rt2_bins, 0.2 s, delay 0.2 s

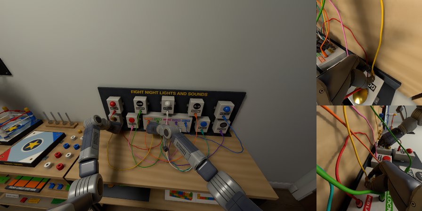R 701 89 56, 79 1 -61, -2 100 0, 0, tips 15 37 124, 16 58 126, 6 45 63, -10 43 56, -22 42 51. L 701 369 54, 81 33 -49, 1 82 57, 0, tips 18 -36 124, 17 -58 126, 7 -45 63, -10 -43 56, -22 -42 51. Base. Camera 119 8 627, 84 7 -54, 8 -100 0

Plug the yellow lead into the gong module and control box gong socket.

0 128 128 128 128 128 128 255 128 128 128 128 128 128 128 128 128 128 128 128 128 128 128 128 128 128 128 128 128 255 128 128 128 128 128 128 128 128 128 128 128 128 128 128 128 128 128 128
